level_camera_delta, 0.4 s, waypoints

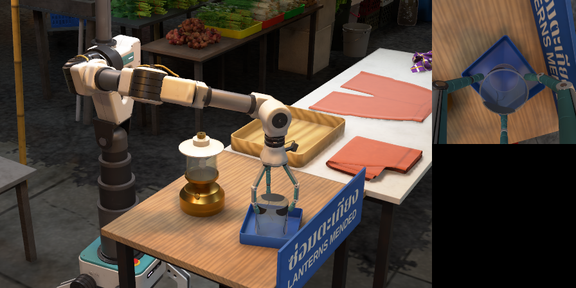R 169 995 1729, 0 100 0, 12 0 -99, 101, tips 0 -57 199, 49 29 200, -50 29 200. Base. Camera 1092, 0 42 91, 100 0 0

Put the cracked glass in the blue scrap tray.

R478404478500500500548t500474500i523512500m477513500 B500500500
